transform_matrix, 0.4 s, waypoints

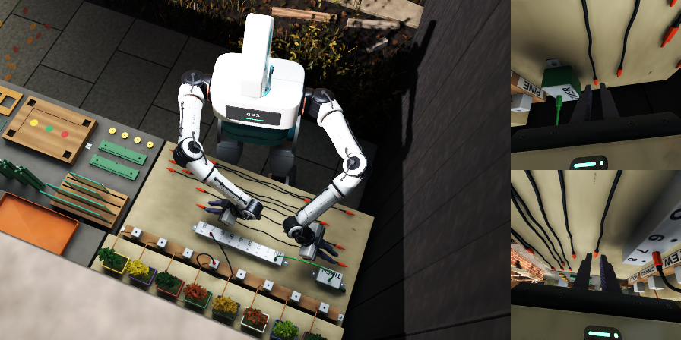R 433 -123 45, -17 -68 -72, 97 -24 0, 19. L 560 374 54, 15 67 -72, -98 21 0, 19. Base. Camera 990 117 1793, -39 -5 -92, -15 99 2
right matrix: 0.172 0.971 -0.166 0.433 0.695 -0.239 -0.678 -0.123 -0.698 0.001 -0.716 0.045; gripper: 0.019
left matrix: -0.153 -0.977 0.146 0.560 -0.708 0.211 0.674 0.374 -0.690 0.000 -0.724 0.054; gripper: 0.019
base: 0.000 0.000 0.000

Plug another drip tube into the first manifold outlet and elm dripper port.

right matrix: 0.161 0.973 -0.165 0.434 0.686 -0.231 -0.690 -0.124 -0.710 -0.002 -0.704 0.038
left matrix: -0.155 -0.977 0.150 0.561 -0.690 0.215 0.691 0.376 -0.707 0.004 -0.707 0.037
